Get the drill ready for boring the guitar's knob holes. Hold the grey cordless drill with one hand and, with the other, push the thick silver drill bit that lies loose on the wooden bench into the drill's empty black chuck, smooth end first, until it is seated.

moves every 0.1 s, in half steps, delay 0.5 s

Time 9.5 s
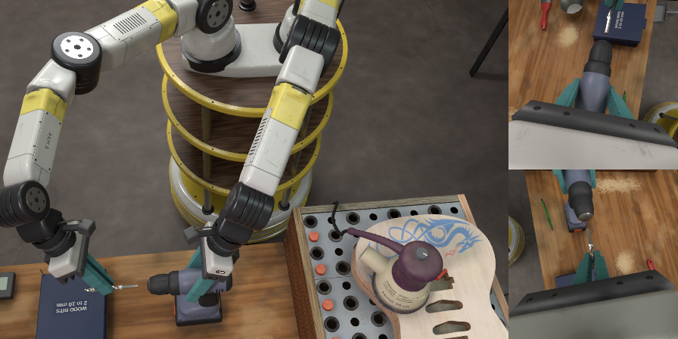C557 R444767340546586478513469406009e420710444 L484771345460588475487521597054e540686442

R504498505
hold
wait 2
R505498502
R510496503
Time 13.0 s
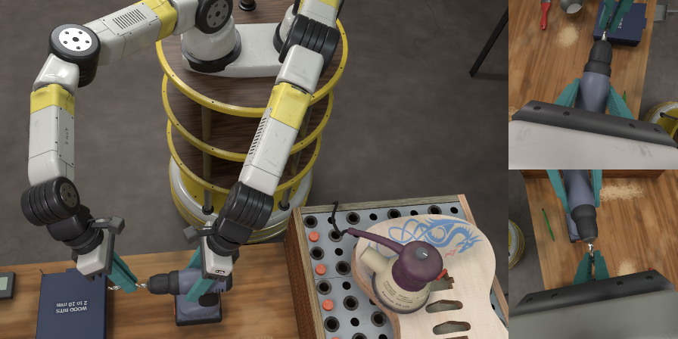C557 R455767342545586477512469406009e418707446 L484771345460588475487521597054e540686442

R492496501
R490496501
L504498505
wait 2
R501498504500500500500 L501498504500500500500
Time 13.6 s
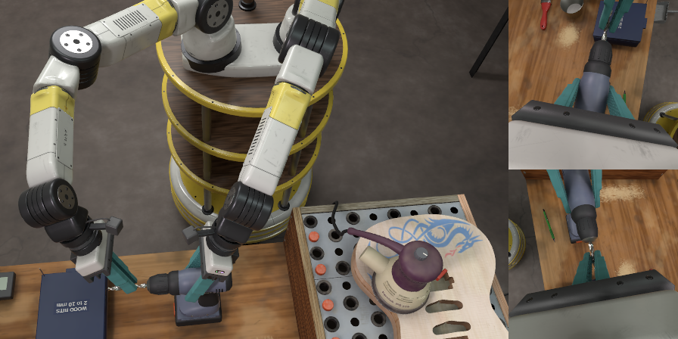C557 R455767342546586478513469406009e419708445 L484771345460588475486521597054e539686442

hold
hold
hold
R501498504500500500527 L501498504500500500530
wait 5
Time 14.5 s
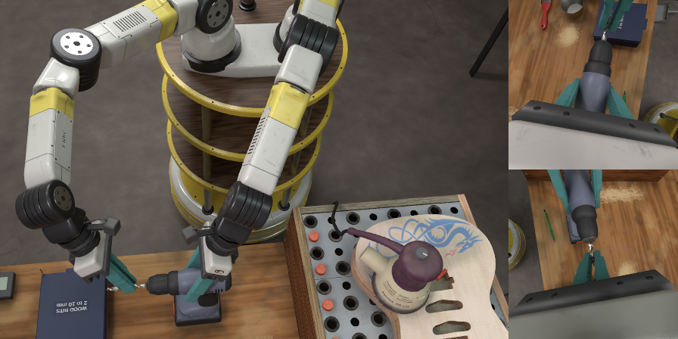C557 R455767342547586478513469406009e419708445 L484771345460588475486521597054e539686442

hold
hold
R497488503499500503540 L506490504500500500526
R482468509499502503540 L517470511
R465448516500502500540 L528450518499502503500
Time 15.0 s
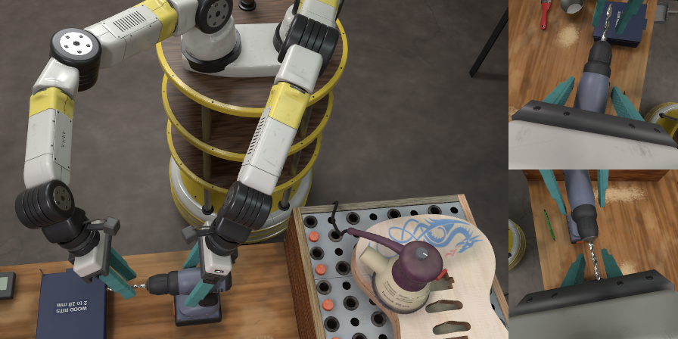C557 R455767342547586478513469406036e418708445 L484771345460588475486521597084e539686442

R454432525500500500540 L535432526
R447424531500500500532 L540424535500500500500
R442426540 L543422544
R443434541 L543430549
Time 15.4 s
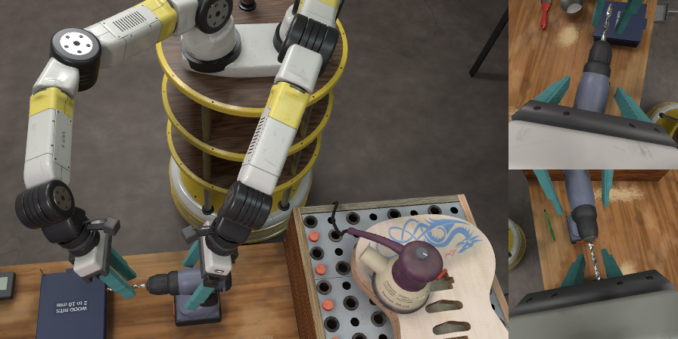C557 R454765342546586478514469406036e418706446 L484770345460588475486521597110e540683443

R446448538 L537444544
R459464529 L527462535
R483482517 L514482521
L505494507
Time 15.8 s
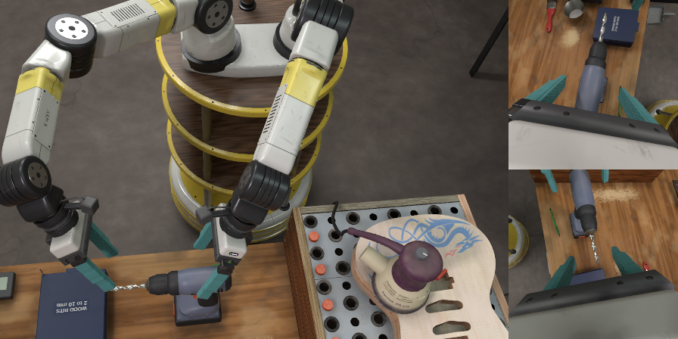C557 R443750347546586478513469406078e415699452 L492755351459588475487522597110e547669451

hold
hold
hold
hold
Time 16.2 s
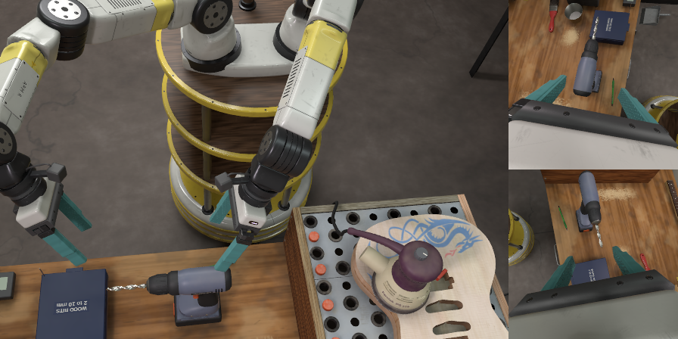C557 R432741354546586478513469406080e412696456 L499744359459588474487522597110e552660458

hold
hold
hold
hold
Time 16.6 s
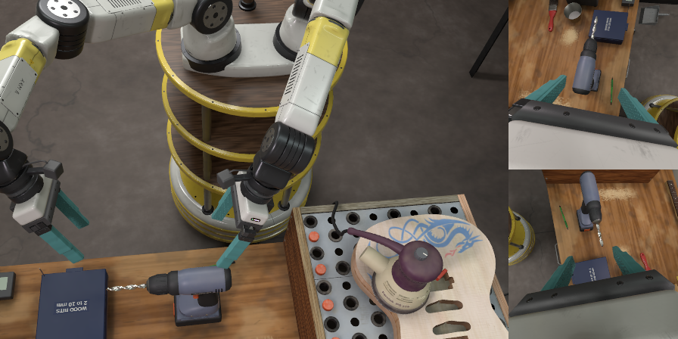C557 R432741354546586478513469406080e412696456 L499744359460588475487521597110e552660458

hold
hold
hold
hold
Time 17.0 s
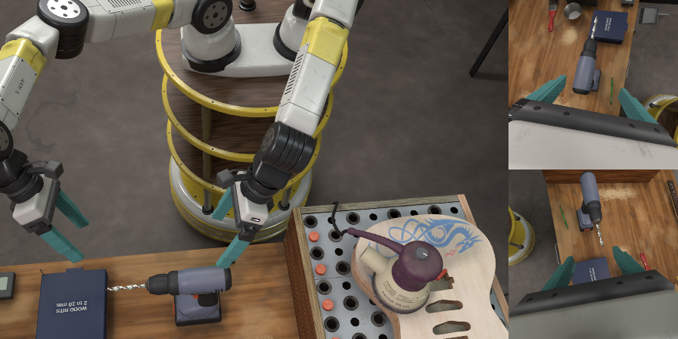C557 R432741354546586478513469406080e412696456 L499744359460588475487521597110e552660458

hold
hold
